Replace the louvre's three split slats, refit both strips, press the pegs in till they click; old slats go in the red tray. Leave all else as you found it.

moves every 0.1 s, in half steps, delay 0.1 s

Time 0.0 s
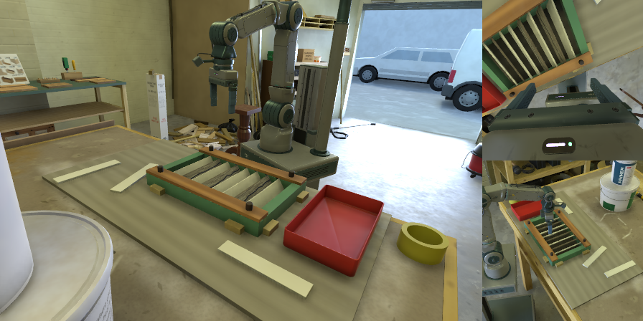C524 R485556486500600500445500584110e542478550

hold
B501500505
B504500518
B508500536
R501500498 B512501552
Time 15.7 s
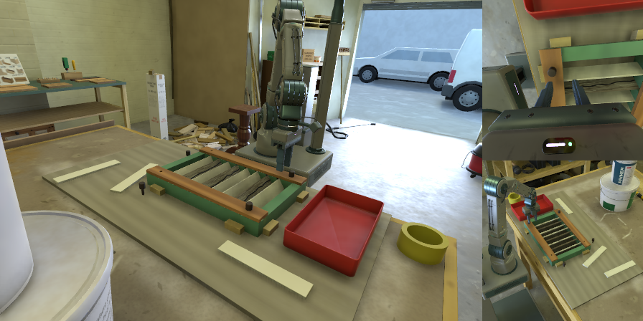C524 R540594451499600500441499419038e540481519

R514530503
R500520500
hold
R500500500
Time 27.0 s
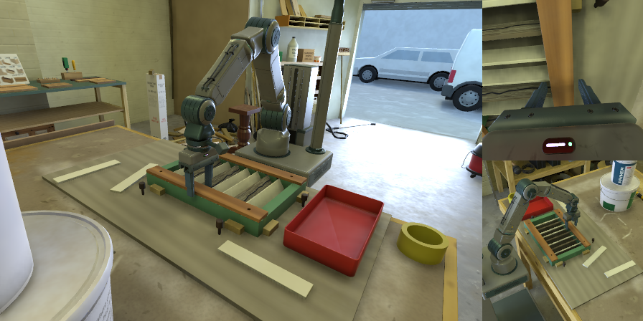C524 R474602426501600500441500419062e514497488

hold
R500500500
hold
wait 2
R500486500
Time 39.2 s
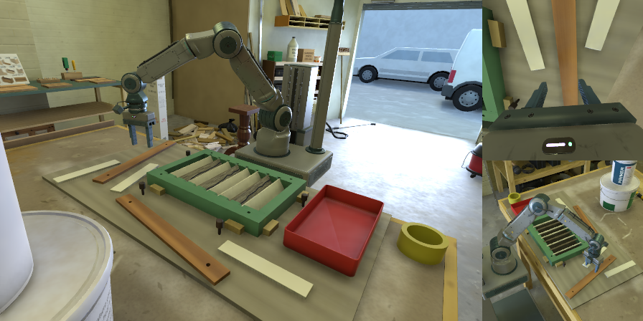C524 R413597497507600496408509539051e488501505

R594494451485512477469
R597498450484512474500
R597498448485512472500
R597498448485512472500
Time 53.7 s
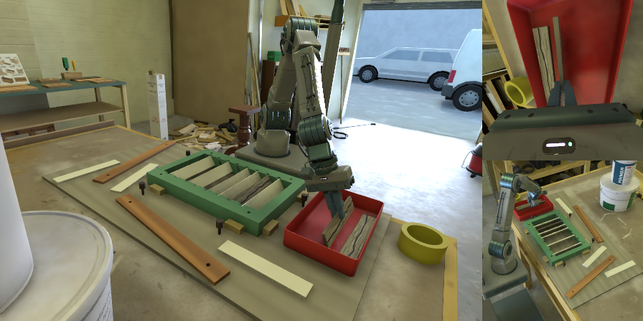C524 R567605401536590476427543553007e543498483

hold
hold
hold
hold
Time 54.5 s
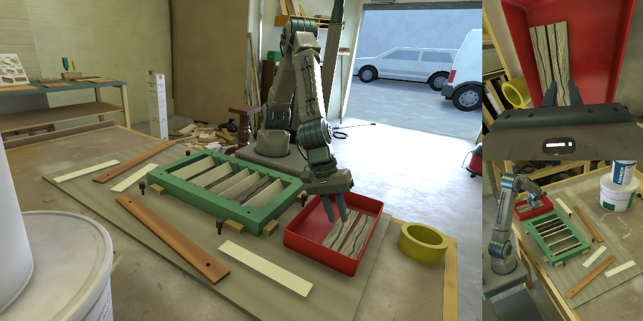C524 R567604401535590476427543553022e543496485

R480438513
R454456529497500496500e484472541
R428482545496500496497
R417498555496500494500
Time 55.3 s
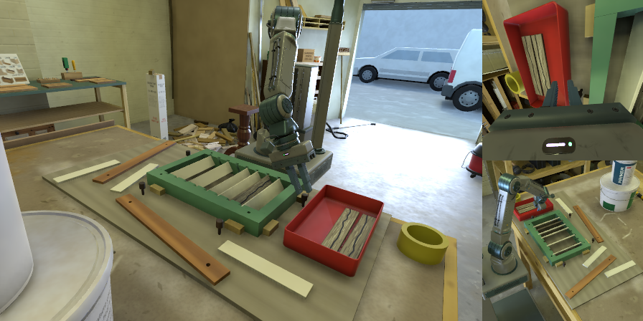C524 R542594418541587472430549551019e530487502

R413502557496500496500
R413502557496500494500
R412502559496500494500
R414502556498500495500
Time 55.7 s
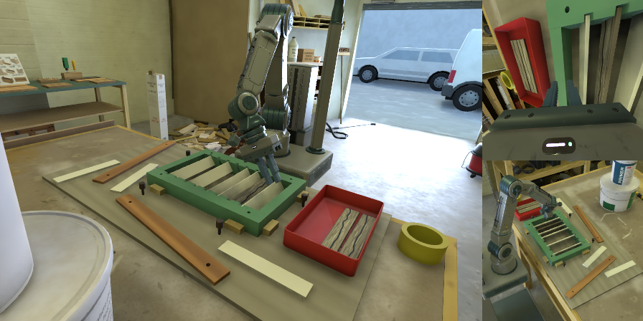C524 R522594431544584469432554549019e524485507

R422504553498500495500
R446512536497498496500
R472524515e487510485
R502538496500500500500e492514471
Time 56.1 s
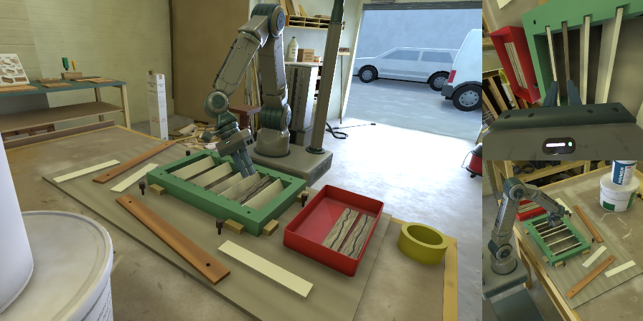C524 R508596440547582467433558547019e519487507

R524548483
R524544483
R518532487
R510516494
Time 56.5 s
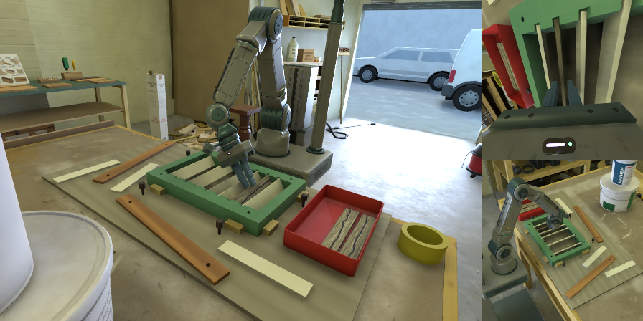C524 R512605437547582467434558548019e517490500

hold
hold
hold
R500500500500500500481
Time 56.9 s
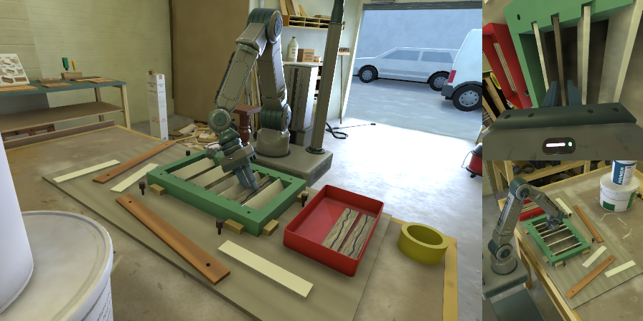C524 R513606436547582467434558548019e517490500

hold
hold
hold
R496492503
R487478509
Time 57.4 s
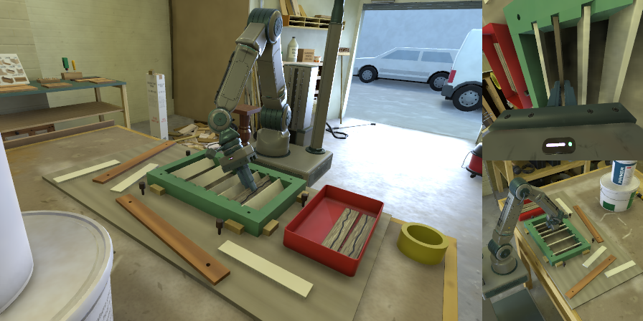C524 R513606436547582467434558548007e517490500

R477460515
R469444522
R479444516
R500454500
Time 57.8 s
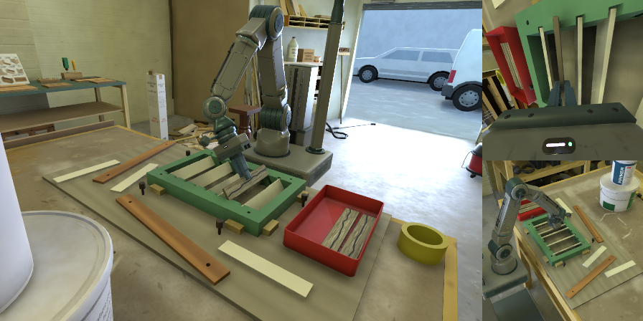C524 R507595440547582467434558548007e519486508

R531470478504500502500
R565486459504500504500
R583494445504500506500
R590496440504500506500
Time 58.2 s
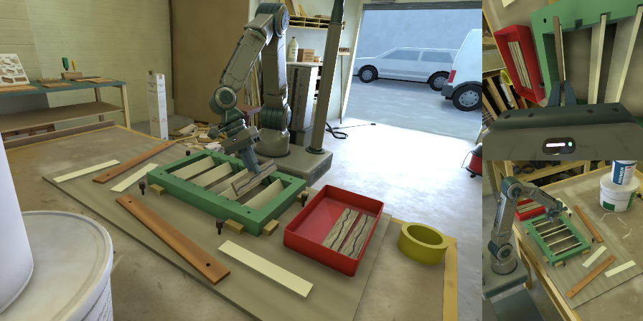C524 R519591433545584469432554549007e525485509

R590496440505500507500
R590496440505500507500
R590496440504500506500
R590496440504500506500
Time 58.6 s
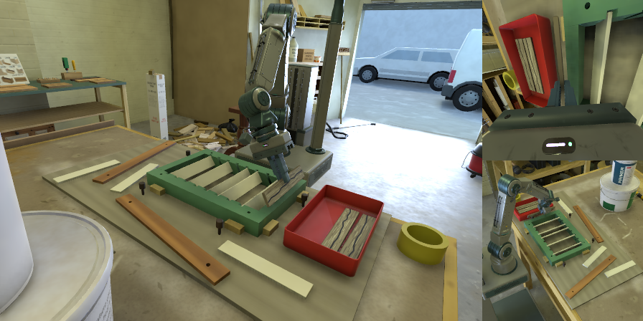C524 R539590420540588473429548551007e531486503

R589496442504500506500
R587496443504500506500
R570502454502500505500
R543512472501500503500
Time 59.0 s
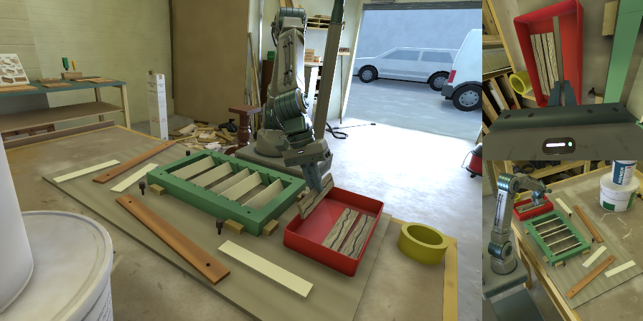C524 R557590408536590476427543553007e538490495

R520514487
hold
hold
hold
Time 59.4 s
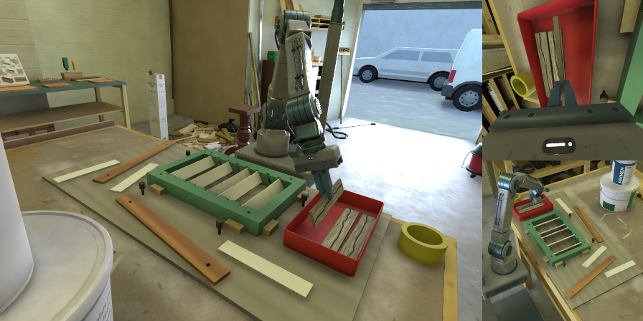C524 R559592406536590476427543553007e539491493

hold
R498516499
R498532499
R497552501502500501500e506516474
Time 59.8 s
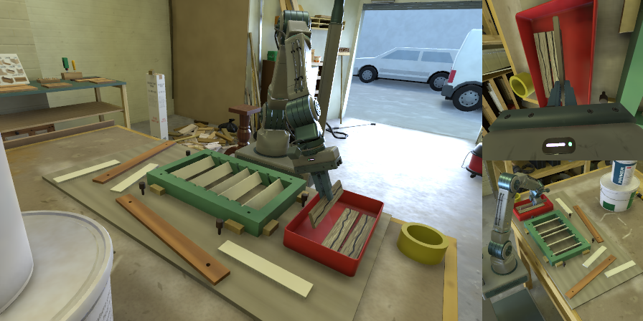C524 R559596406536590476427543553007e539492492

R497560501
R500550500
R498532499500502500515
R499514502
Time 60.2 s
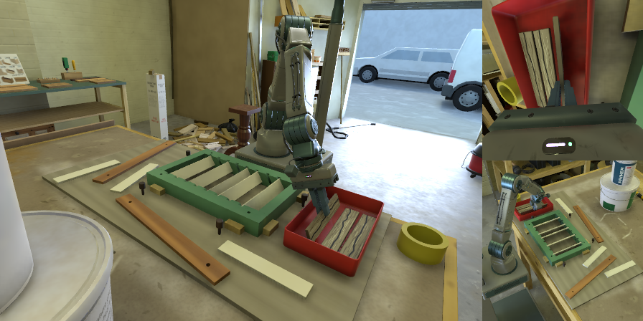C524 R559606406535591476427542554007e539496486

hold
hold
hold
hold
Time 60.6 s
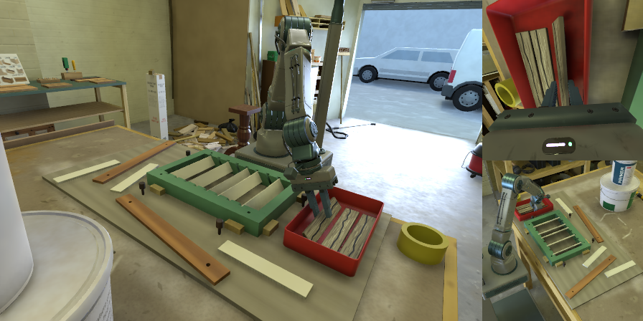C524 R559606406535591476427542554022e539496486

hold
hold
hold
R500480500
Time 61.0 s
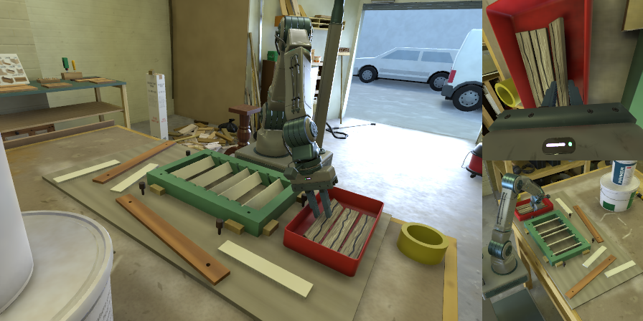C524 R559606406535591476427542554022e539496486

R500460500499498502500
R497442496498496504500
R493440492498492504500
R480458481496482507500
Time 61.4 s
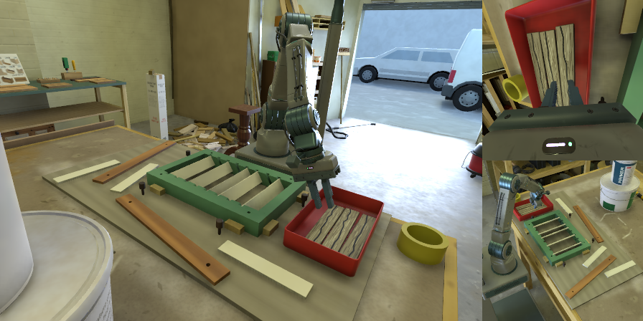C524 R558595405534591476425541551022e540492491

R470484474496472513536
R464500469496468516500
R465502467496466516500
R463500466495464515500
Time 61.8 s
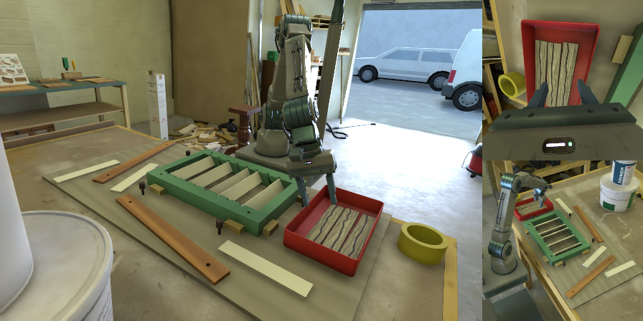C524 R551594399529594481411534531058e538495486

R463500466495464515500
R462502468496466516500
R465500467497466514500
R465500467497464514500
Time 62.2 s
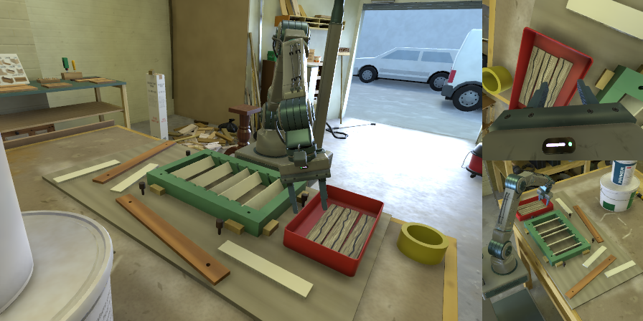C524 R543593392523596485403524505058e536500480

R462500468497464514500
R465500467498464513500
R465500467498464513500
R463502466500464513500
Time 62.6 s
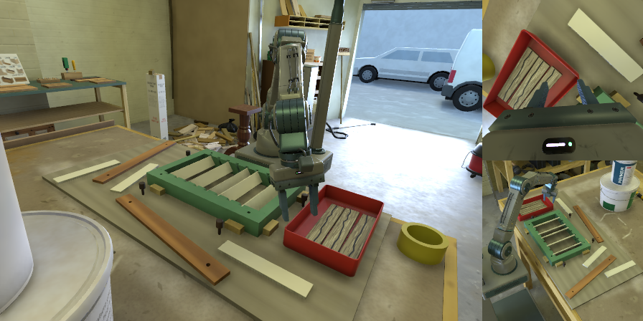C524 R535594384517598489404514477058e533507473

R463500466500464513500
R463500466501462512500
R464500469501462512500
R464500469502464510500
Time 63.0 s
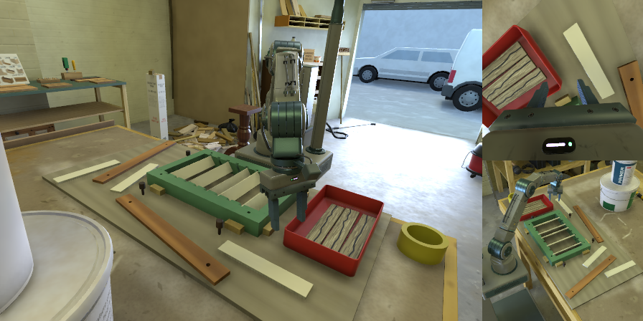C524 R527593377510599493413506451058e530515466

R465500467504464511500
R463500466504464511500
R465502467504464511500
R469502469503466508500
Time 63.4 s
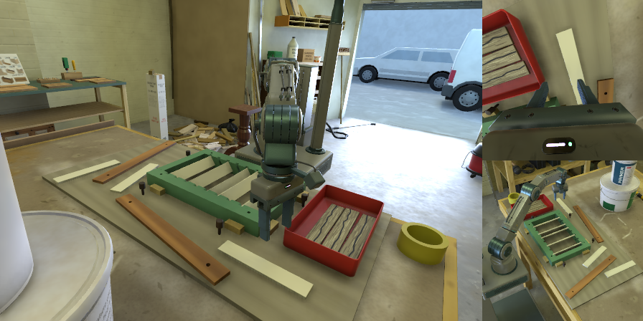C524 R519593370504600498429501430058e527527458

R473504473504470506500
R481516484502480505500
R490526493501490503500
R496516498
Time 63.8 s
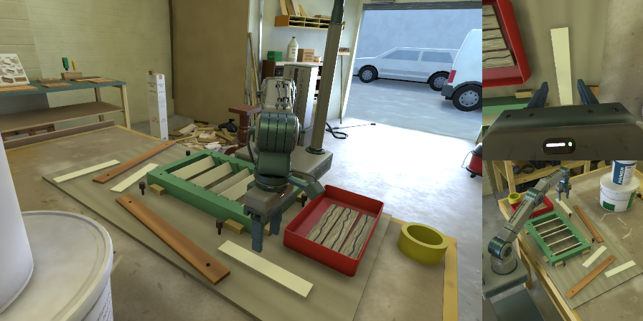C524 R515596366501600500441500419058e526538453

R498506499
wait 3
R500500500
hold
hold
R500500500500506500500
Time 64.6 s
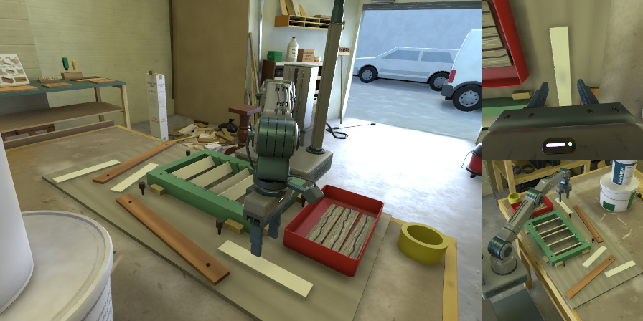C524 R515597366501600500441500419058e526538453

R500500500500514500500
R500500500500524500500
R500500500500534500500
R500498500500538500500
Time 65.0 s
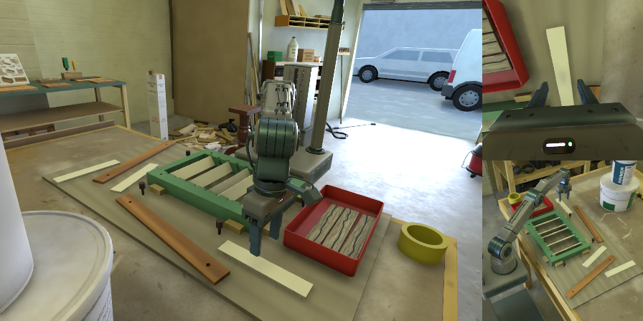C524 R515597366500600500431500428058e526539452

R500498500500538500500
R500500500500538500500
R502500501500538500500
R502500501500538500500
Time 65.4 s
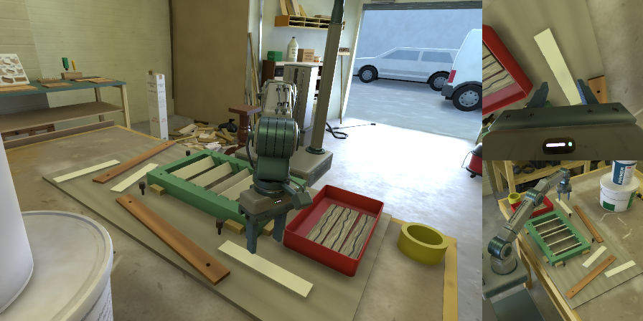C524 R515597365500600500413501451058e527539452

R500498500500538500500
R500500500500538500500
R500500500500536500500
R500498500500536500500
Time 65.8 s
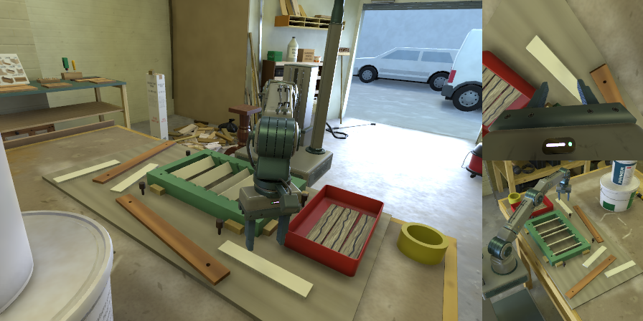C524 R515597365500600500403501478058e527539452

R498500499500538500500
R498500499500538500500
R500500500500538500500
R501498503500538500500
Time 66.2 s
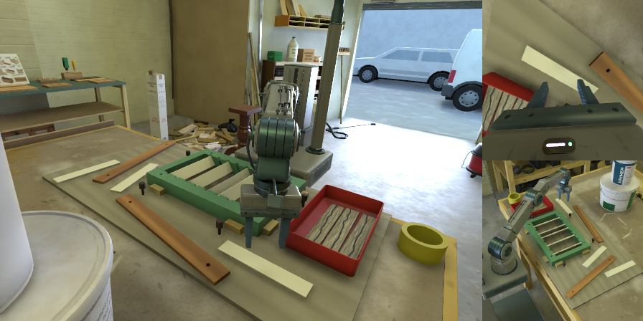C524 R515597365500600500400500506058e528539452

R502500501500538500500
R500500500500538500500
R500500500500538500500
R500498500498538499500
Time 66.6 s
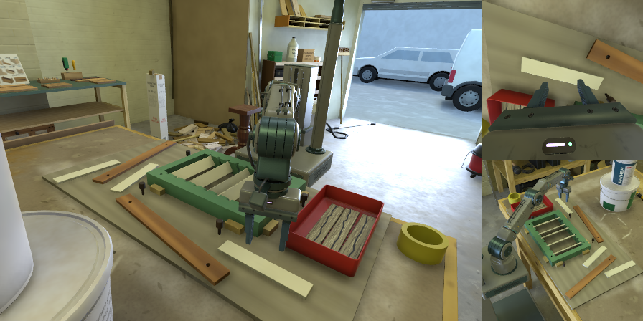C524 R515597365501600501406500535058e528539452

R500498500500538500500
R498500499500538500500
R500502500500536500500
R500500500500536500500
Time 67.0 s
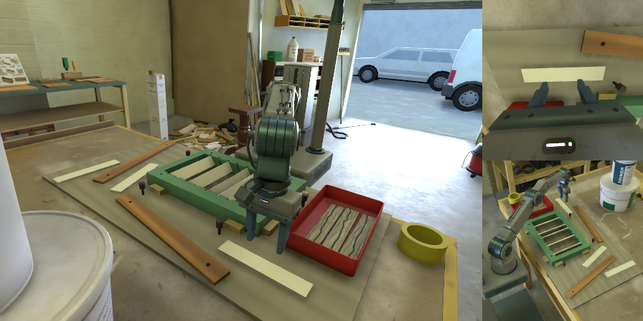C524 R515598365501600500420500560058e529539452

R500498500500538500500
R500500500500538500500
R499500502500538500500
R500500500500538500500
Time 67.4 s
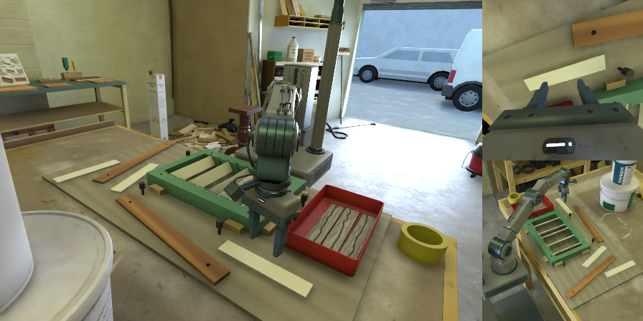C524 R515597365501600500440500580058e530540452

R500500500500538500500
R500500500500538500500
R502498501500538500500
R500500500500538500500
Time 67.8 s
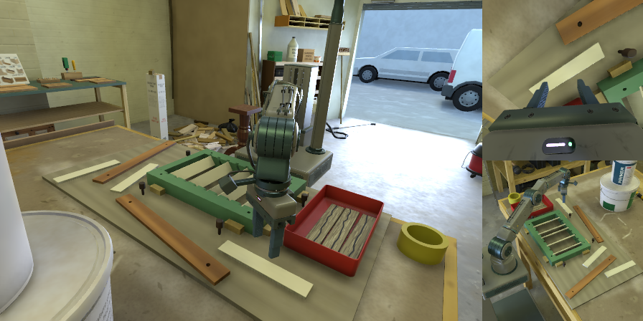C524 R515597365501600500466500594058e530540451

R500500500500538500500
R500500500500536500500
R500500500500536500500
R500500500500538500500
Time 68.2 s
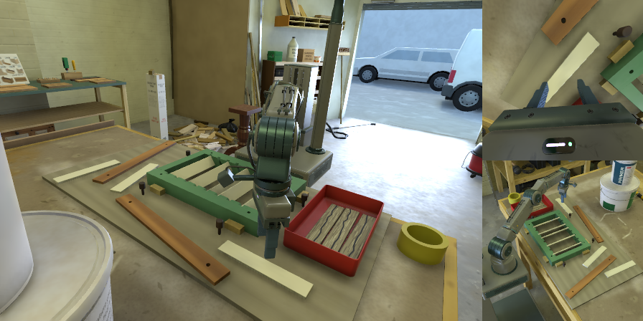C524 R515597365501600500494500600058e531540451

R499500502500538500500
R500500500500538500500
R500500500500538500500
R500500500500538500500
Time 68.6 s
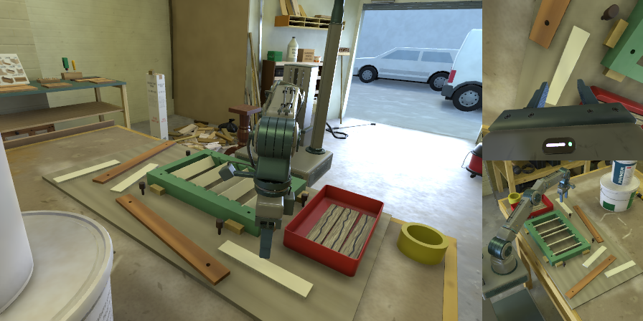C524 R515597365501600500523499597058e531540451

R500498500500538500500
R500498500500538500500
R500500500500536500500
R500500500500526500500
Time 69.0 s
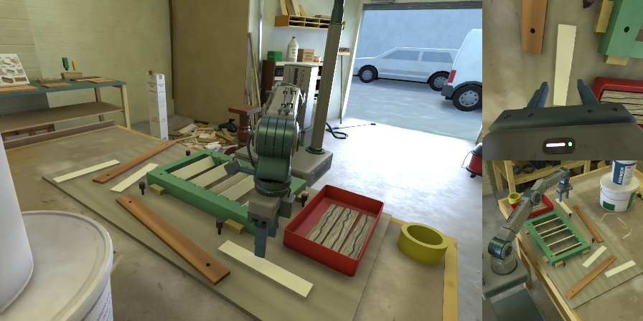C524 R515597365501600501550499587058e531541451

R500500500500518500500
hold
hold
hold
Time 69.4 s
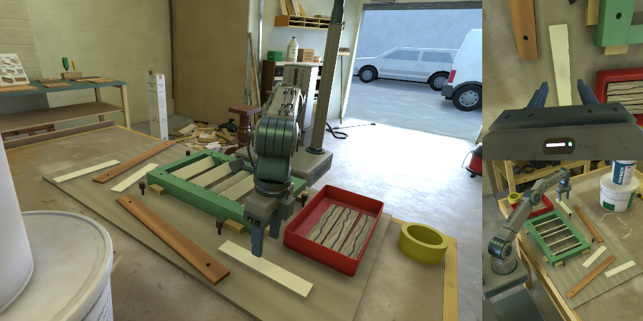C524 R515597365501600501559499581058e532541451

R499514502e513498502
R499532502499500502500
R500554500
R498564499
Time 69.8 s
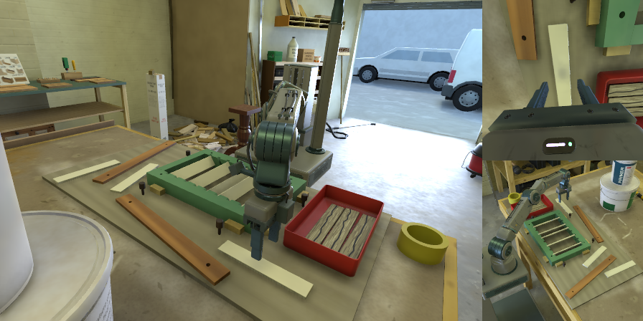C524 R515602365500600500559500581058e534541451

R497556501
R499536502
R500516500
R500506500
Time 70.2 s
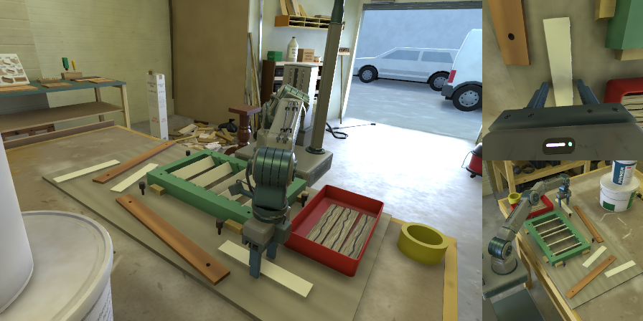C524 R515612365500600500559500581058e535543450

hold
R500498500498500499467
R500498500
R500500500500500500500
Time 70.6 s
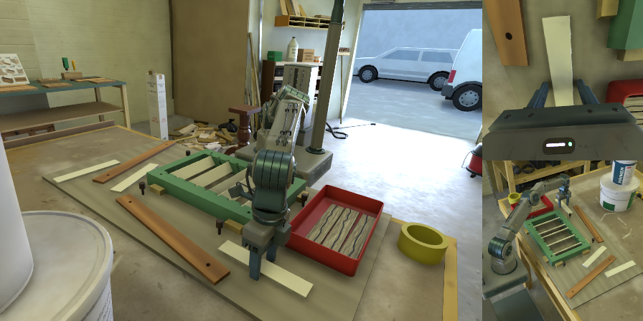C524 R515613365501600500559500581039e535543450

R500500500
hold
hold
R499482502
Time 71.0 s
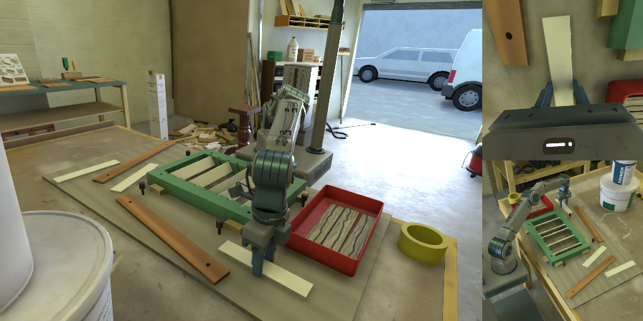C524 R515613365501600500559500581039e535543450

R500460500
R500430500
R498412504
R497418514503494504500
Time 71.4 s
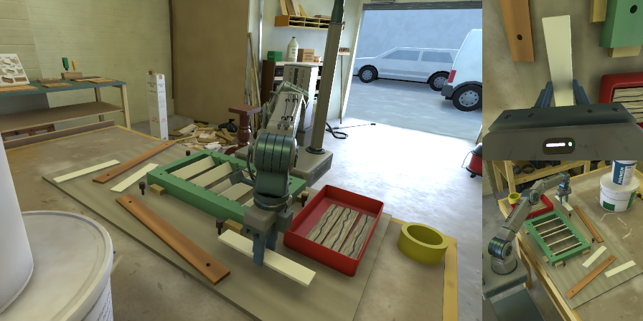C524 R515599365500600500559500581039e534540451

R496442525505486507500
R495472538510478512500
R491492549513472513500
R490498555513468513500
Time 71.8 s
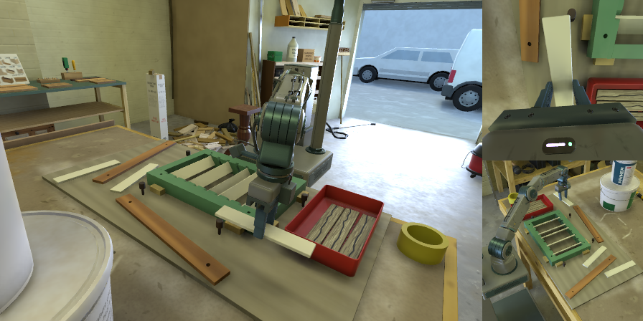C524 R514592373493600506546498589039e538530455

R489500557515468514500
R489500557518470513500
R490500555519470512500
R490498555519470512500
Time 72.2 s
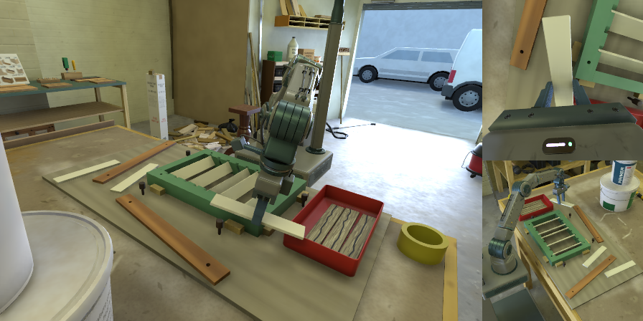C524 R512592385481597514524491597039e544521461

R490498555519470512500
R490498555520470510500
R490498555521470508500
R492498556522472509500
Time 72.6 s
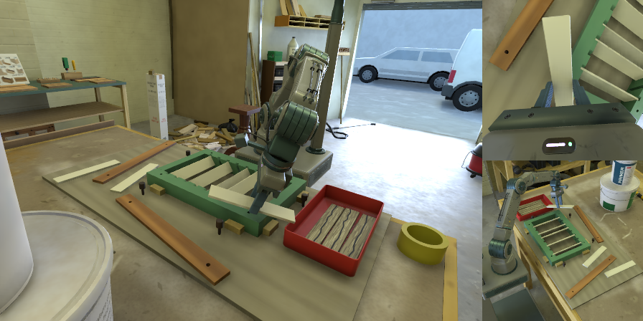C524 R510592397470593522502478597039e549515466

R490500555522472509500
R491500554523472507500
R490496555525472508500
R492496556526474506500
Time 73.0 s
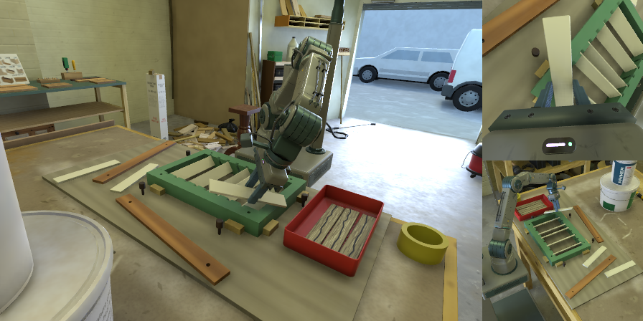C524 R508592409458586530484461591039e552510471

R492498556526474506500
R490498555527476504500
R491498554527476504500
R493498555530476504500
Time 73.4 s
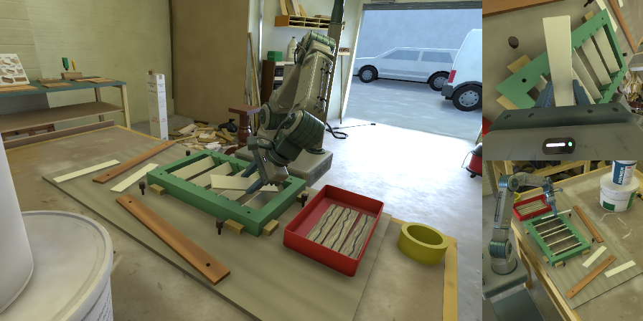C524 R506592421449578537469444577039e554506475

R493498555530476504500
R493496555530478504500
R493498555530480502500
R493498555530480502500
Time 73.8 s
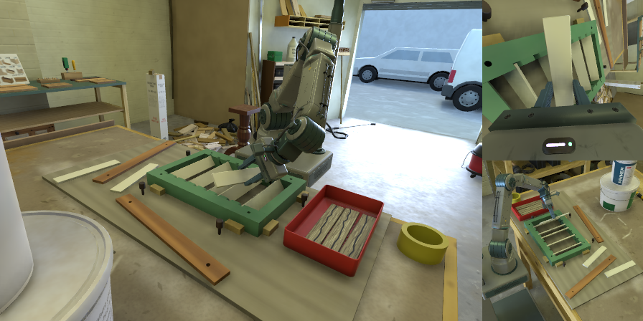C524 R504591433440567543459428556039e556503479

R492498552530480502500
R497504541526484502500
R505514525518490500500
R512522508511496501500
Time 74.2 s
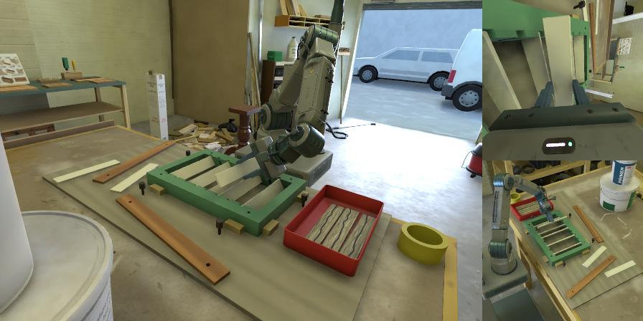C524 R504592442434558547454419536039e558503480

R513526496
R510518494500500500500
R504506497
hold
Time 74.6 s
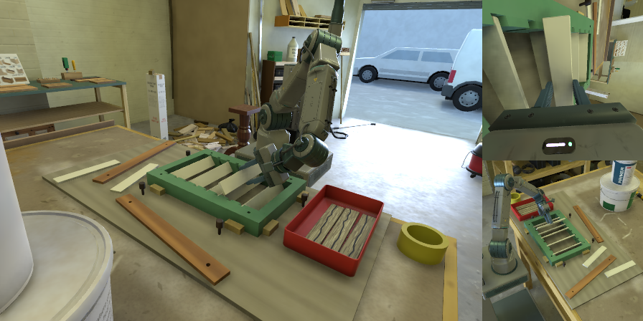C524 R506596441434557548454418534039e559505478

hold
hold
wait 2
R503506499500498500500
R508510497498496499500
